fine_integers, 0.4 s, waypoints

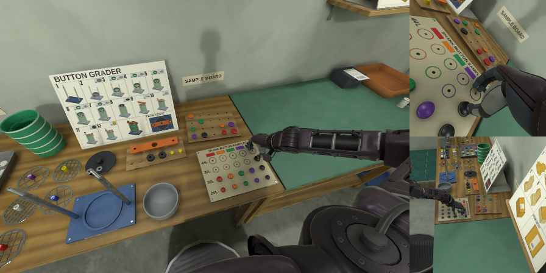R 396 -342 30, 0 0 -100, 99 14 0, 31, tips 11 17 104, 20 61 105, 6 61 105, -8 34 55, -18 33 50. Base. Head -20 51. Camera 116 -25 584, 59 -22 -77, -34 -94 0
39647,-34232,3035,20553,23752,2,3131,1066,1737,10380,2040,6120,10520,556,6136,10517,-805,3385,5513,-1769,3276,4952,0,0,0,-3502,8893

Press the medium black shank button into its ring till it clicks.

39685,-34432,4069,20605,23707,-17,3028,1277,1802,10445,2037,6127,10518,554,6121,10512,-809,3373,5507,-1736,3263,4972,8,0,2,-3481,8894
